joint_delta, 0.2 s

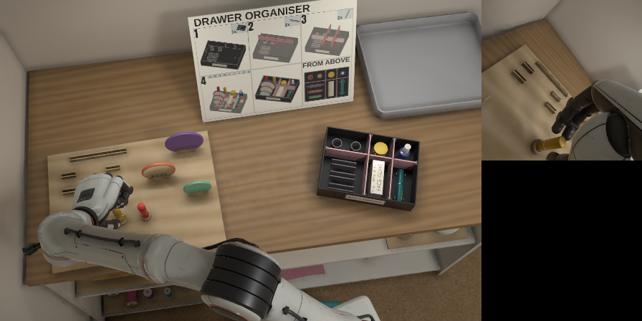R joints -47 37 88 -67 70 64, 591 356 83, -7 -27 -96, 97 -26 0, 30, tips 21 41 176, 33 92 178, 9 92 178, -14 57 94, -30 56 85. Torso joints 490. Base. Camera 55 246 1391, 38 -15 -91, -39 -92 -1

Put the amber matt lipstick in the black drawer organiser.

R500500500500500500487t501511497i498495498m499495498r500500500l500500500 B500500500
